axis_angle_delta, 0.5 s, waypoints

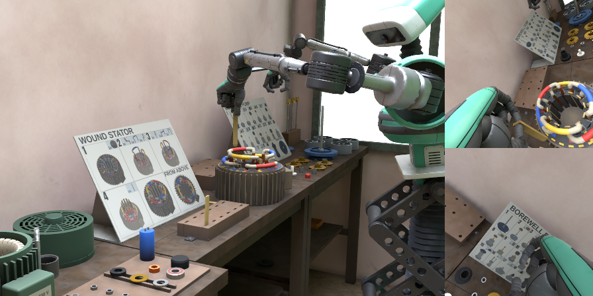R 501 -473 1064, -12 3 -99, 96 -26 -12, 12, tips 18 28 107, 17 67 107, 7 43 74, -10 40 65, -22 39 59. L 577 51 1034, 6 -9 -99, -45 89 -11, 0, tips 17 -37 106, 20 -52 108, 7 -45 64, -10 -42 58, -22 -41 52. Base. Camera 260 1711 1250, 21 -96 -18, -98 -21 1

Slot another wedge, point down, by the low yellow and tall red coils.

right position: 0.0 0.0 0.0; rotation: 0.96 -0.27 0.12 0.1; gripper: 1.2; thumb: 0.0 0.0 0.0; index: 0.0 0.0 0.0; middle: 0.0 0.0 0.0; ring: 0.0 0.0 0.0; little: 0.0 0.0 0.0
left position: -3.3 -14.3 -1.3; rotation: -0.01 0.00 -1.00 21.3; gripper: 0.1; thumb: 0.0 -0.4 -0.1; index: 0.1 0.4 -0.2; middle: 0.0 0.0 0.0; ring: 0.0 0.0 0.0; little: 0.1 0.1 0.1
